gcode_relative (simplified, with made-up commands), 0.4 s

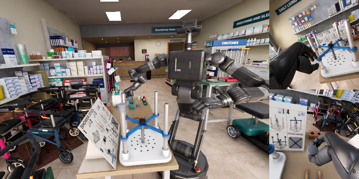R 445 -307 202, 38 17 -91, 41 -91 0, 28, tips 15 25 124, 24 68 125, 6 67 125, -10 43 56, -22 42 51. L 459 201 248, 27 -54 -80, -71 45 -54, 13, tips 15 -33 124, 21 -60 125, 4 -60 125, -12 -61 121, -28 -63 110. Base. Camera 1100 361 552, -72 -64 -26, -66 75 -4

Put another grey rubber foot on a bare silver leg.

T1 G91 G1 X23.7 Y82.4 Z41.5 A0.0 B-0.1 C10.0 S12.9
T2 G91 G1 X0.2 Y0.4 Z-0.2 A0.0 B0.0 C0.0 S12.8
